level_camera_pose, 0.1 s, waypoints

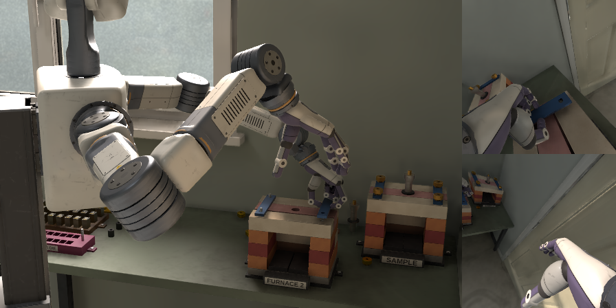R 143 405 1204, 0 100 0, 96 0 27, 96, tips 15 -12 123, 21 106 124, 4 106 125, -13 107 122, -28 104 102. L 262 705 1750, -4 99 -16, -96 1 29, 12, tips 18 -28 107, 17 -64 108, 6 -45 63, -10 -43 56, -22 -42 51. Base. Camera 896, 0 30 95, 100 0 0
R536601551500600500596500527096t500500500i500500500m500500500r500500500l500500500 L566676687496599484404501529012t500500500i500500500m500500500r500500500l500500500 B500500500

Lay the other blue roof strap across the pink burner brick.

L566679687496599484404501529000t500492496i502510495m500500501
